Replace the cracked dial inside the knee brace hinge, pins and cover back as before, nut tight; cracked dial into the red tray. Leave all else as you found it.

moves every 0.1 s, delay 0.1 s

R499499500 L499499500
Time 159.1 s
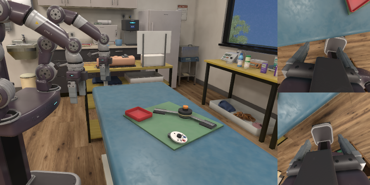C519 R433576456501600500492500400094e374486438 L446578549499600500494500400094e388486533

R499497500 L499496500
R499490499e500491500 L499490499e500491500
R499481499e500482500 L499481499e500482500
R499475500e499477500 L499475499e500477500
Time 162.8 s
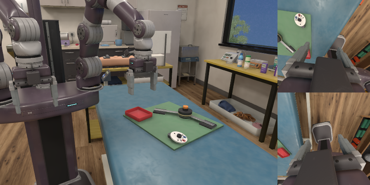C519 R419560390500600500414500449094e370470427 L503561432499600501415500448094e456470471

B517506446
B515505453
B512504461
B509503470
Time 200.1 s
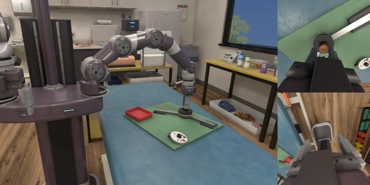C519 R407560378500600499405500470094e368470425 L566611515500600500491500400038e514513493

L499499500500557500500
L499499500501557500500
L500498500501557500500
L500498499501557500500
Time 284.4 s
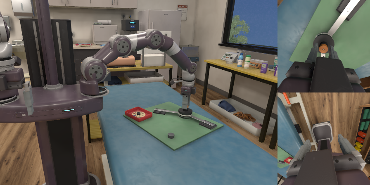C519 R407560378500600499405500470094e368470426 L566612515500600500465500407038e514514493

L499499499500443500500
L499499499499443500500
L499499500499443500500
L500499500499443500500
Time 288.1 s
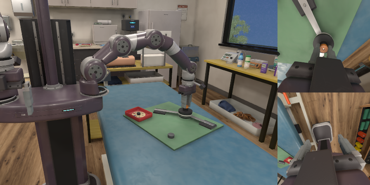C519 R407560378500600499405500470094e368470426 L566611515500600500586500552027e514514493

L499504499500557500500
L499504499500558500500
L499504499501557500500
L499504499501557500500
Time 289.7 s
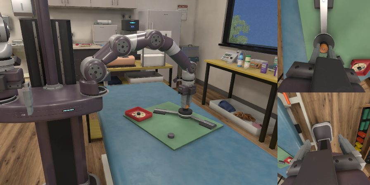C519 R407560378500600499405500470094e368470426 L566612515500600499408500460027e514514493

L499503500501557500500
L499502500501557499500
L499502500501557499500
L499501500501554499500
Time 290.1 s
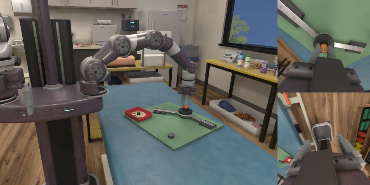C519 R407560378500600499405500470094e368470426 L566612515500600500408500539027e514514493

L499501500501535500500
L499501500500514500500
hold
hold
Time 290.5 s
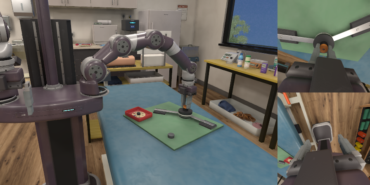C519 R407560378500600499405500470094e368470426 L566612515500600500439500579027e514514493

L499499500
hold
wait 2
L499499500500500500511
hold
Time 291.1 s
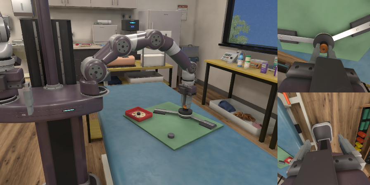C519 R407560378500600499405500470094e368470426 L566612515500600500439500579027e513514493

hold
hold
L500499499500499500500
L500500499500482500500
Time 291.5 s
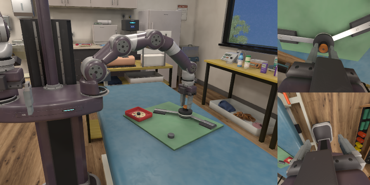C519 R407560378500600499405500470094e368470426 L566612515500600500439500579038e513514493

L499500500500460500500
L499500500500447500500
L499499500500443500500
L499499499499443500500
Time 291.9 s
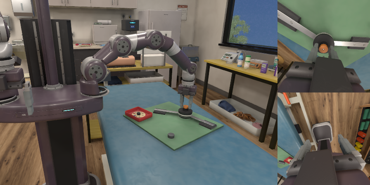C519 R407560378500600499405500470094e368470426 L566612515500600500406500534038e514514493

L499499499499443500500
L499499500500443500500
L500498500500443500500
L500498500500443500500
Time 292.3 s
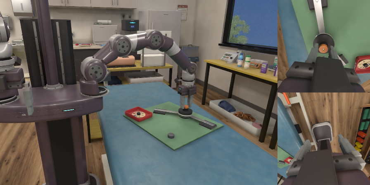C519 R407560378500600499405500470094e368470426 L566612515500600500412500453038e514514493

L499499500499443500500
L499499499499443500500
L499499499499444500500
L499499500500443500500
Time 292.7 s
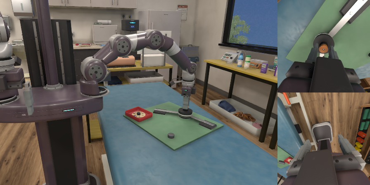C519 R407560378500600499405500470094e368470426 L566612515500600500474500403038e514514493

L499499500500443500500
L499498500499443500500
L499498500499443500500
L499499500499443500500
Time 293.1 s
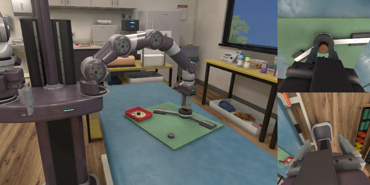C519 R407560378500600499405500470094e368470426 L566612515500600500553500415038e513514493

L499499499500444500500
L499499499500443500500
L500499500499443500500
L499499500499443500500
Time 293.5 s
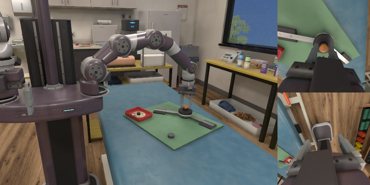C519 R407560378500600499405500470094e368470426 L566612515500600500598500481038e513514493

L499498500500444500500
L499498499500443500500
L500499499500443499500
L500499500500443499500
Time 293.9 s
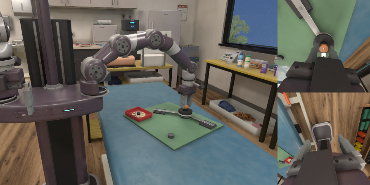C519 R407560378500600499405500470094e368470426 L566611515500600500580500559038e514514493

L499499500499444500500
L499499500499443500500
L499499500500444500500
L499498500500461500500
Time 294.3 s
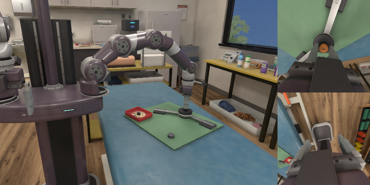C519 R407560378500600499405500470094e368470426 L566612515500600500511500599038e513514493

L499498499500484500500
L499499499500497500500
L499499500500500500486
hold
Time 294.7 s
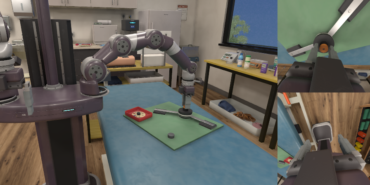C519 R407560378500600499405500470094e368470426 L566611515500600500487500599038e513514493

L500499500
hold
hold
L500499499500500500493
L500499499500500500504
hold
L499499500
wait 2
L499500500500503499500
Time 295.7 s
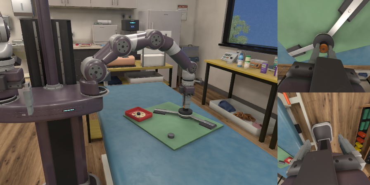C519 R407560378500600499405500470094e368470426 L566611515500600500487500599028e514514493

L499501500500508499500
L499502500500526500500
L499502500500545500500
L499503500501555500500
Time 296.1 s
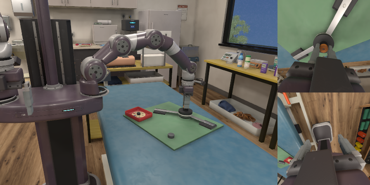C519 R407560378500600499405500470094e368470426 L566611515500600500513500599028e513514493

L499503500501556500500
L499504499501556500500
L499504499501557500500
L499504499501557500500
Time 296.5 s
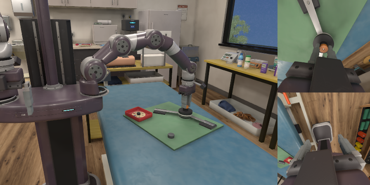C519 R407560378500600499405500470094e368470426 L566611515501600500580499560028e513514493

L499504499501557501500
L499504499501557501500
L499504499500557500500
L499504499500557500500
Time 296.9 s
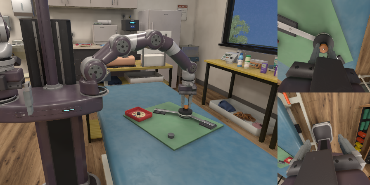C519 R407560378500600499405500470094e368470426 L567611515500600500598500483028e514514493

L499504499500558500500
L498504499501558500500
L498504499501557500500
L498504499501557501500
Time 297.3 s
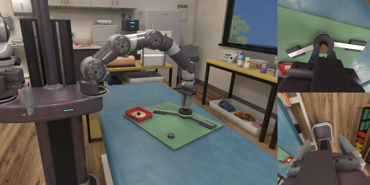C519 R407560378500600499405500470094e368470426 L567612515501600500554499416028e514514493

L498504499501557501500
L498504500501557501500
L498504500500556500500
L498504500500557500500
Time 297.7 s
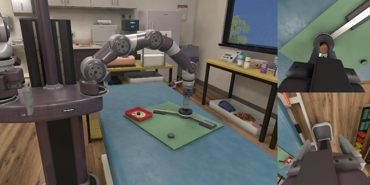C519 R407560378500600499405500470094e368470426 L567612515501600500466500406028e514514493

L498504500501557500500
L498504500502557501500
L499504500501557501500
L499503500501557500500
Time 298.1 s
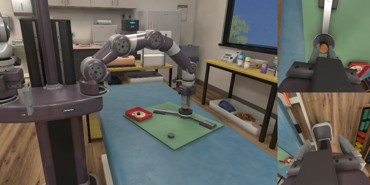C519 R407560378500600499405500470094e368470426 L566612515500600500413500451027e514514493

L499502499501557500500
L499501499501558500500
L499501499500557500500
L499500500500557500500
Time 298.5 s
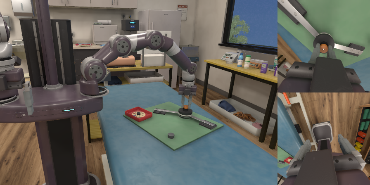C519 R407560378500600499405500470094e368470426 L567612515500600500405500531027e514515493

L499500500501553500500
L499500500501535500500
hold
L499499500500502500500
